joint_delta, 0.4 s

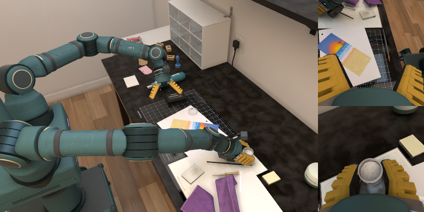R joints 28 74 25 68 37 -33 109, 793 -323 790, 76 -26 -60, -32 -95 0, 36. L joints 35 82 69 81 133 -63 -72, 604 5 913, -17 -74 -65, -97 23 0, 85. Torso joints 104. Camera 296 -803 1631, 24 71 -66, 92 -39 -9

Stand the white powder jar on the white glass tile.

R500500500500500500500523 L500500500500500500500499
